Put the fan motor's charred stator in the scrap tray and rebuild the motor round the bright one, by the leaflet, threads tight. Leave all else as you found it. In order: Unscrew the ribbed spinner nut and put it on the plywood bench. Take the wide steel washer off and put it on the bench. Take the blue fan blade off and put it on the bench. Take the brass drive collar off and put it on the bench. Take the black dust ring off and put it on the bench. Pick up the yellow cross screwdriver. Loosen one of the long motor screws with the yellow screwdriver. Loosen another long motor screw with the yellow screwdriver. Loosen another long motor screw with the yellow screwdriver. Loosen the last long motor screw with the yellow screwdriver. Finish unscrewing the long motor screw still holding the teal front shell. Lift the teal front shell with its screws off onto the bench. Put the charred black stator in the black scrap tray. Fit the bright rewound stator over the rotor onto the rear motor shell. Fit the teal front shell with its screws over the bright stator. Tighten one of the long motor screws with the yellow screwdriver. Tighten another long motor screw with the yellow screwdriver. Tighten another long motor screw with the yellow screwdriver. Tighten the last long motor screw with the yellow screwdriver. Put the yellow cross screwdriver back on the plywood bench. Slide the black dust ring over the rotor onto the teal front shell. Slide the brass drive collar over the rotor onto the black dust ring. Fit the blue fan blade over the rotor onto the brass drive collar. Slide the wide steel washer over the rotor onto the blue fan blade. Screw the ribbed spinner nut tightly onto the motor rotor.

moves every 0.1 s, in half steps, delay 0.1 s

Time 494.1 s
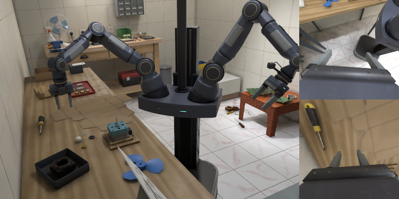C522 R387628550499600500594501535050e422540614 L613617509436577501502500600110e620523561

R603466475e539460498
R602466478e537462499
R602468478e534466497
R602468478e534470495
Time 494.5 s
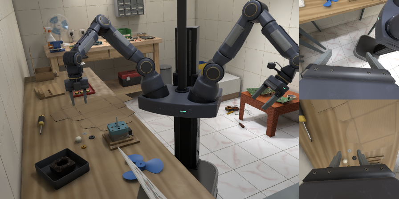C522 R406622546499600500594500535050e429534614 L613617509436577501502500600110e620523561

R602468478
R602466478
R600468478
R599468476
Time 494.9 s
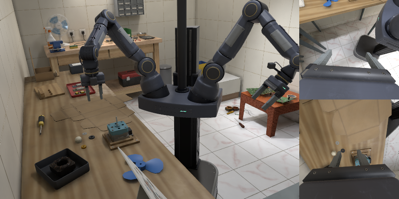C522 R430615540499600500594500535050e438526612 L613617509436577501502500600110e621523561

R597468477
R588472481
R567478487
R542486493
